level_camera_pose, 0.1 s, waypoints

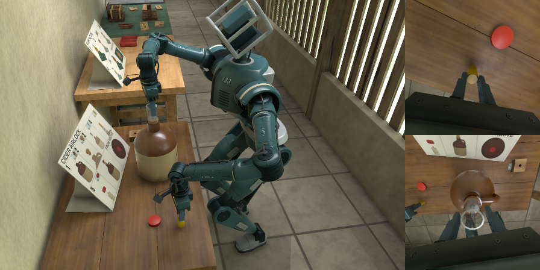R -211 681 1129, 1 100 0, -32 0 95, 54. L -87 945 802, -1 100 0, -32 0 95, 24. Base. Camera 1006, 0 58 81, 100 1 0
R447670532501600500468500595054 L478736450499600500468500595024 B500500500

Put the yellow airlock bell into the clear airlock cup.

R447666532500600500468500595054 L477726453500600500468500595000
